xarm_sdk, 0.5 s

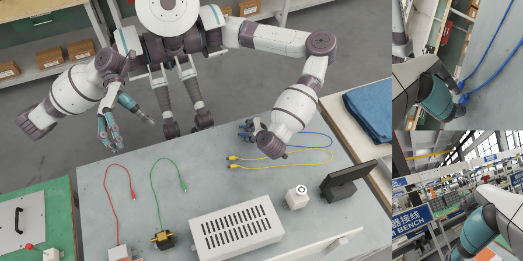R 689 -239 483, 78 37 -50, 58 -73 37, 119, tips 21 -14 152, 30 130 154, 6 130 155. L 547 190 31, -41 -42 -81, 83 -53 -15, 12, tips 21 -35 154, 23 -80 155, 9 -54 93. Camera 1209 -164 1214, -53 11 -84, 31 95 -8
right.set_servo_cartesian([688.6, -239.1, 483.1, 143.6, -51.8, 68.7])
right.set_gripper_position(850)
right.move_thumb(21.3, -13.6, 151.9)
right.move_index(29.9, 129.6, 153.6)
right.move_middle(5.7, 130.3, 154.5)
left.set_servo_cartesian([547.1, 190.0, 30.9, -169.3, 34.5, 63.7])
left.set_gripper_position(84)
left.move_thumb(21.2, -35.3, 153.6)
left.move_index(23.1, -80.4, 154.6)
left.move_middle(8.7, -54.5, 93.0)

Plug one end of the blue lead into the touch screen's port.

right.set_servo_cartesian([688.6, -238.9, 483.1, 143.6, -51.8, 68.6])
left.set_servo_cartesian([547.1, 190.0, 18.3, -169.4, 34.4, 63.7])
left.set_gripper_position(87)
left.move_thumb(21.2, -35.1, 153.6)
left.move_index(22.6, -81.1, 155.3)
left.move_middle(8.7, -54.4, 93.1)
